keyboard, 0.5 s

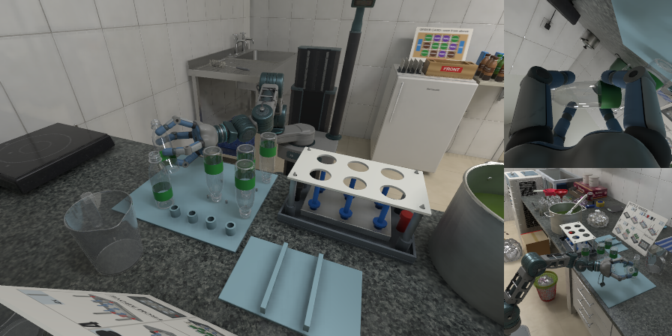R -251 346 643, -86 0 -50, 50 -10 -86, 68, tips 0 -43 157, 44 0 157, 0 44 157, -44 0 157. Base. Camera 484, 1 55 84, 100 -1 0

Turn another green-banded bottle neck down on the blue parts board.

> a20 r1 w6 k37 l22 x15
